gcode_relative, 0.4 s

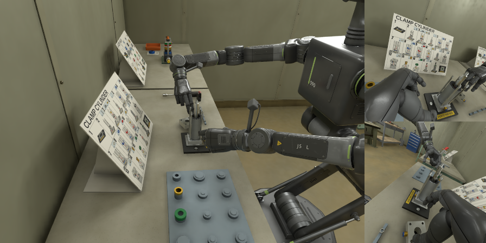R 549 -172 92, -21 22 -95, 5 98 21, 70, tips 15 5 125, 23 89 126, 6 89 125, -10 40 66, -21 39 59. L 510 114 146, -1 -85 -53, -100 0 1, 39, tips 15 -10 125, 15 -84 126, 6 -44 74, -10 -41 66, -21 -39 59. Base. Camera 682 778 614, -9 -85 -53, -100 9 2

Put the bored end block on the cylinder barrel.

T1 G91 G1 X6.1 Y1.0 Z-11.8 A-5.6 B-6.3 C13.7 S72.3
T1 M100 (thumb) 0.0 -1.1 0.0
T1 M100 (index) 0.1 1.1 0.0
T1 M100 (middle) 0.0 1.2 0.0
T2 G91 G1 X0.0 Y0.0 Z0.0 A0.0 B0.0 C0.0 S39.0
